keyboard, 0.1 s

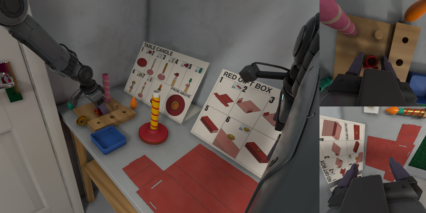R 264 243 293, 21 94 26, -43 33 -84, 94. L -233 510 737, 24 94 23, 69 0 -73, 54. Base. Camera 540, 4 54 84, 100 -7 0

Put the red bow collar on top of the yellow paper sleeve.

L> x31
